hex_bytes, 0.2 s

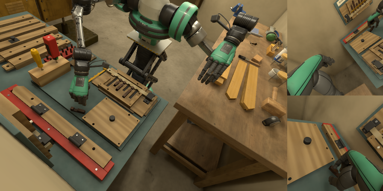R -153 633 432, 2 100 2, 1 2 -100, 11, tips 15 28 124, 15 65 125, 6 43 74, -10 40 66, -22 39 60. L 352 374 478, 0 100 0, 56 0 83, 96, tips 15 12 123, 21 -106 124, 4 -106 125, -13 -107 122, -28 -104 102. Base. Camera 1515, 16 77 62, 98 -21 0

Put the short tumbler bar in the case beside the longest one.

73F8BC8577FD7FC920E17800800800800800800800800800800800800800800800800800800800800800000800800800800800800800800800800800800800800800800800800
